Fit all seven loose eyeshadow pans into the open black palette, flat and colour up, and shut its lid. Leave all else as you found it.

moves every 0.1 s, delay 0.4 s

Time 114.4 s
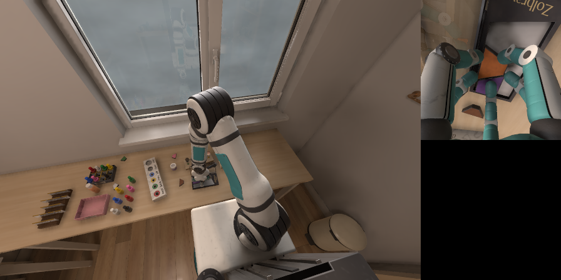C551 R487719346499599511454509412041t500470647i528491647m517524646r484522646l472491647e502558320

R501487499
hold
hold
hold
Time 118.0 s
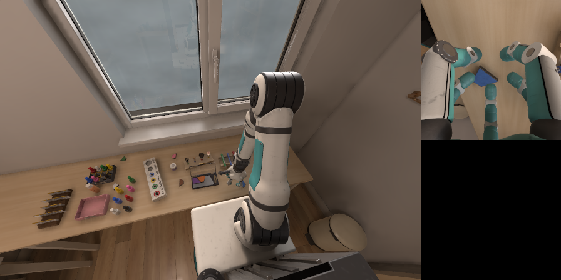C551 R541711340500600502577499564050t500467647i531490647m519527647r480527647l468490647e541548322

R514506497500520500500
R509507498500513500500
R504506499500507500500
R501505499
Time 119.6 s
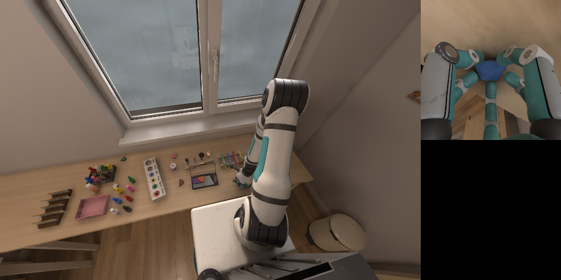C551 R554722339500600500600500501040t500471645i525492645m516523645r484522645l474492645e552558331

Rt500505500
Rt500503500i496501500m497496500r501498500l505502500
Rt500500499i495502500m497496500r500500499l505502500
Rt500502499i500501500m500499500r501498499l501500499
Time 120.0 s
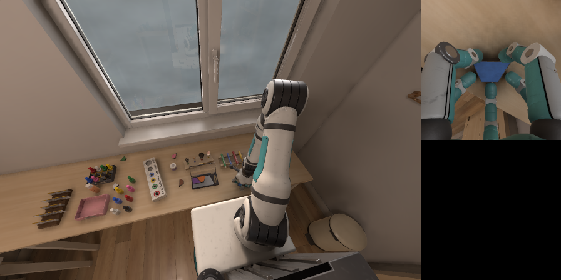C551 R554722339500600500600500501045t500469647i529491646m518525647r482525647l471491647e552558332

Rt500506498i496502498m497496498r504494497l505502497
Rt500508497i493503496m495494496r506491496l509503495
Rt500506498m495493496
Rr505493497l507502497
Rt500503499
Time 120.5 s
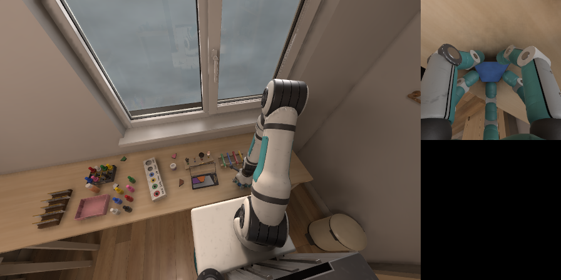C551 R554722339500600500600500501039t500472647i526491647m515521647r483524647l475492648e552558332

Rt500504499i494503497r504494498l506502498
Rt500505498i492504496m496494497r505493497l507502497
Ri491504496m495493496r506492496l508503496
R501501500
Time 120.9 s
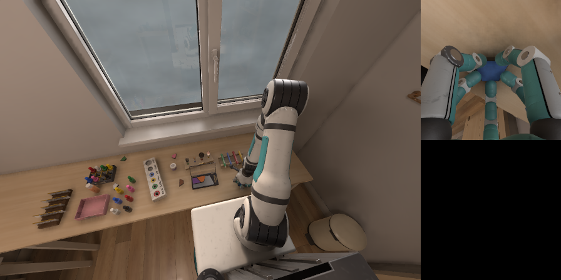C551 R554722339500600500600500501031t500477645i523491646m513519645r485520645l478493645e552558332

R501500500
hold
R500499499
R500498499
R501495499
R501493500
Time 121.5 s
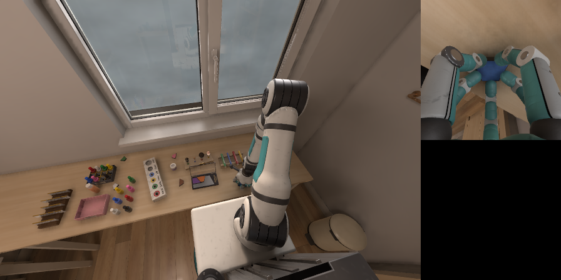C551 R554722339500600500600500501031t500477645i523491645m513518645r486520645l478493645e552557331

hold
R500498499
hold
hold
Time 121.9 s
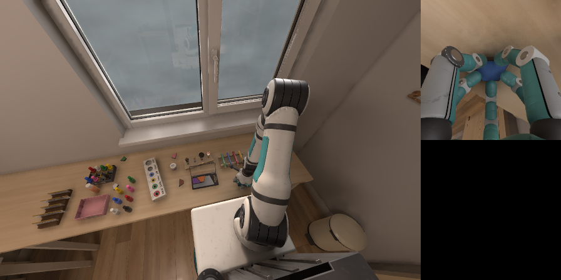C551 R554721339500600500600500501031t500477645i522490645m513518645r486520645l478493645e552557331

R500493499
R499486499500498500500
R492482500500488500500
R483482502500478500500
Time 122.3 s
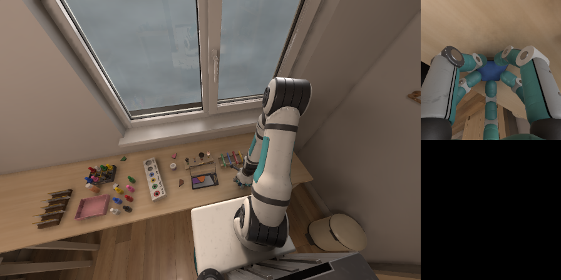C551 R554720339500600500600500501031t500477645i522490645m513518645r486520645l478493645e552556330

R475486503500470500500
R470491504500466500500
R468495504500462500500
R467498504500460500500
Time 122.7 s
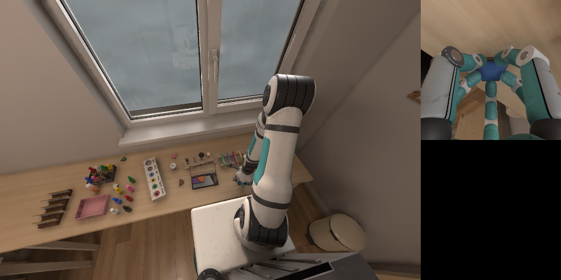C551 R551714339500600500599500513031t500477645i522490645m513518645r486520645l478493645e550552326

R467499504500458501500
R468500504499457501500
R468500504500456500500
R468499503500456500500
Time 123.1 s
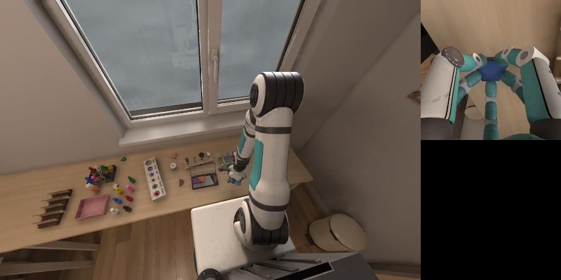C551 R539711341501600500580499560031t500477645i522490645m513518645r486520645l478493645e541548322

R468499503500456501500
R468499504500457501500
R468500504500459501500
R468500504500461500500
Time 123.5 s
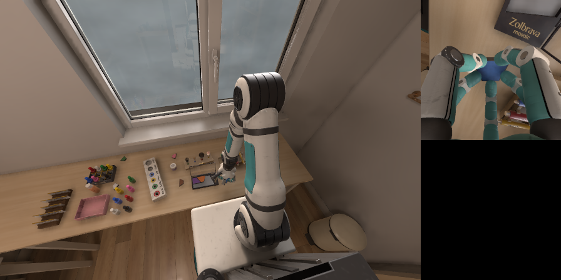C551 R525711343501600500528500596031t500477645i522490645m513518645r486520645l478493645e530549322

R469501504500464500500
R472503504500468501500
R478506502500476501500
R485508501500483500500
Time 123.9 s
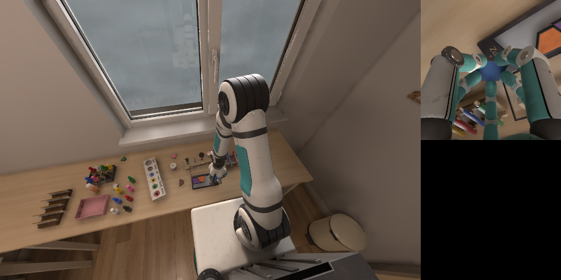C551 R511711345500600500467500594031t500477645i522490645m513518645r486520645l478493645e522550321

R492508500500491500500
R498506500500497501500
R501503500
hold
